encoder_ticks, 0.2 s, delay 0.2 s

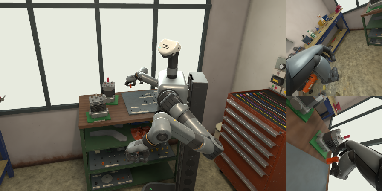R joints -31 37 34 128 31 -62 -14, 379 -597 178, 11 -49 -87, 99 1 12, 4, tips 16 31 107, 25 58 109, 6 45 63, -13 42 57. L joints -47 36 78 139 98 -93 -20, 216 511 284, 0 0 -100, -98 19 0, 10, tips 18 -28 107, 26 -65 109, 6 -44 75, -13 -40 67. Torso joints 727. Camera 150 1247 957, 5 -90 -43, -100 -7 2
1698,2466,2429,3505,2401,1347,1888,4,16,31,107,25,58,109,6,45,63,-13,42,57,1508,2458,2934,3628,3162,993,1823,10,18,-28,107,26,-65,109,6,-44,75,-13,-40,67,727

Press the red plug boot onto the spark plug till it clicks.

1860,2524,2257,3535,2263,1210,2049,0,19,40,104,24,50,105,6,45,64,-13,41,57,1508,2458,2933,3627,3162,993,1823,10,18,-28,108,25,-65,109,6,-44,74,-13,-40,67,727
